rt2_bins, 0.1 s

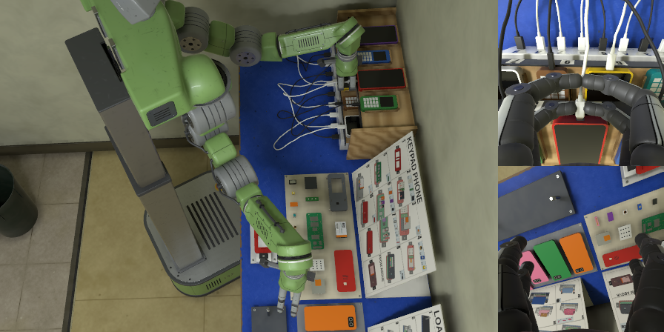R 98 -601 1007, 0 0 -100, 70 71 0, 126, tips 18 -74 147, 18 74 147, -18 74 147, -18 -74 147. L 591 -80 960, 4 -2 -100, 46 89 0, 0, tips 18 7 130, 18 -6 130, -18 -12 130, -18 11 130. Base. Camera -124 -968 2527, 17 44 -88, 88 -47 -6

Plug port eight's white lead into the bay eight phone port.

0 128 128 128 128 128 128 0 128 128 128 128 128 128 128 128 128 128 128 128 129 127 128 128 128 128 255 128 128 128 128 128 128 128 128 128 128 128 128 128 128 128
